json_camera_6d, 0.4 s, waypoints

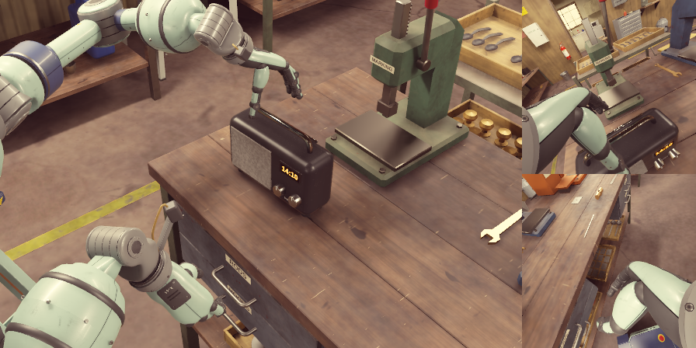R -85 184 994, 17 8 98, 59 79 -17, 25, tips 15 19 124, 16 75 125, 6 43 74, -10 40 66. L 30 -147 1285, 14 84 52, -79 41 -45, 96, tips 15 12 123, 21 -106 124, 4 -106 125, -13 -107 122. Camera 1775, 0 -76 -65
{"right": {"position": [-0.085, 0.184, 0.994], "rotation": [0.791, -0.606, -0.087, 0.588, 0.791, -0.165], "gripper": 0.025, "thumb": [0.015, 0.019, 0.124], "index": [0.016, 0.075, 0.125], "middle": [0.006, 0.043, 0.074], "ring": [-0.010, 0.040, 0.066]}, "left": {"position": [0.030, -0.147, 1.285], "rotation": [0.595, 0.352, -0.722, -0.792, 0.409, -0.453], "gripper": 0.096, "thumb": [0.015, 0.012, 0.123], "index": [0.021, -0.106, 0.124], "middle": [0.004, -0.106, 0.125], "ring": [-0.013, -0.107, 0.122]}}

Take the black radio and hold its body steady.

{"right": {"position": [-0.070, 0.197, 1.067], "rotation": [0.838, -0.320, -0.442, 0.389, 0.918, 0.074], "gripper": 0.026, "thumb": [0.015, 0.019, 0.124], "index": [0.016, 0.075, 0.125], "middle": [0.006, 0.043, 0.075], "ring": [-0.010, 0.040, 0.066]}, "left": {"position": [0.046, -0.145, 1.290], "rotation": [0.664, 0.295, -0.687, -0.731, 0.448, -0.515], "gripper": 0.096, "thumb": [0.015, 0.012, 0.123], "index": [0.021, -0.106, 0.124], "middle": [0.004, -0.106, 0.125], "ring": [-0.013, -0.107, 0.122]}}
